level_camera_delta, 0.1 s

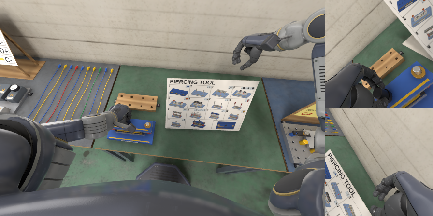R 284 371 381, 0 100 0, -37 0 93, 17, tips 15 31 125, 23 63 125, 6 63 125, -10 40 66, -21 39 60. L -170 609 258, -1 100 0, -20 -1 -98, 17, tips 17 -30 124, 24 -62 125, 6 -63 125, -10 -40 64, -21 -39 58. Base. Head 8 62. Camera 765, 0 88 47, 100 0 0

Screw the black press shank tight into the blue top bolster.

R500500501500500500501t500500500i500499500m500500500r500500500l500500500 L499499501500521499485t499486496i499506498m500506497r500500497l501500498
